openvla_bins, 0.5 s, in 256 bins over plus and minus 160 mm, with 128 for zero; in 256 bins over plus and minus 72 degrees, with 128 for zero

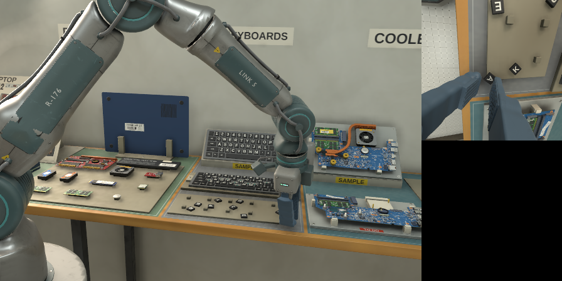R 185 172 874, 8 88 47, 40 -46 79, 18. Base. Camera 427, 2 -96 -27

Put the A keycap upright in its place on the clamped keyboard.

131 129 125 132 168 136 52 128 128 128
